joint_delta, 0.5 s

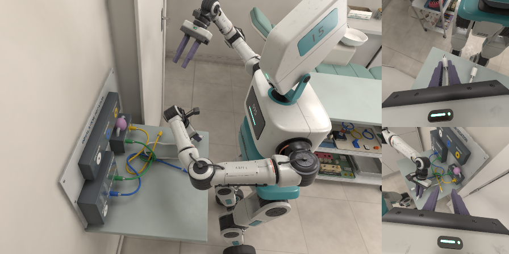R joints 77 78 -31 115 -68 92 -2, 414 -288 372, 45 46 -77, 72 -69 1, 40. L joints 76 -1 -89 75 -71 82 -82, 313 -131 57, -50 -24 -83, -42 91 0, 17. Torso joints 361. Base. Camera 481 648 996, -11 -66 -74, -99 6 10

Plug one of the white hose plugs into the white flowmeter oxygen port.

R499500500501500499500500 L569659545634538469658483 B500500500
